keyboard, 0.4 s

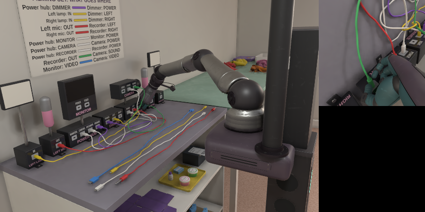R -109 481 1555, -32 69 65, -47 49 -74, 9, tips 22 29 107, 18 61 107, 6 45 62, -10 43 56, -22 42 51. Base. Camera 519, -1 30 95, 100 5 0

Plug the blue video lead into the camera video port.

> d8 r11 s4 thumb -1 1 -1 middle 0 -1 3 ring 0 -1 2 little 0 -1 1
